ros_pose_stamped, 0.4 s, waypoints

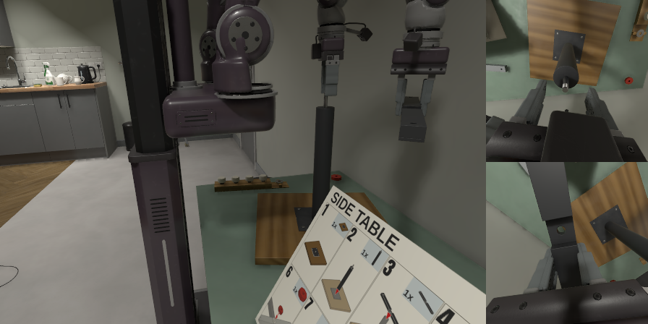R 405 -247 369, -2 0 -100, -78 62 2, 34. L 308 -60 401, 0 -1 -100, 31 95 -1, 64. Base. Camera -65 -804 478, 17 93 -32, 98 -19 -4
right_pose: {position: {x: 0.4046, y: -0.2468, z: 0.3687}, orientation: {x: 0.435, y: -0.900, z: -0.006, w: 0.006}}
right_gripper: {position: 0.0337}
left_pose: {position: {x: 0.3078, y: -0.0604, z: 0.4006}, orientation: {x: 0.155, y: 0.988, z: -0.007, w: 0.003}}
left_gripper: {position: 0.0637}
base: {forward: 0.0000, left: 0.0000, turn_left: 0.000}

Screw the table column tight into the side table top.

right_pose: {position: {x: 0.4041, y: -0.2436, z: 0.3708}, orientation: {x: 0.437, y: -0.899, z: -0.003, w: 0.008}}
right_gripper: {position: 0.0240}
left_pose: {position: {x: 0.3656, y: -0.0066, z: 0.3447}, orientation: {x: -0.061, y: 0.998, z: -0.006, w: 0.001}}
left_gripper: {position: 0.0417}
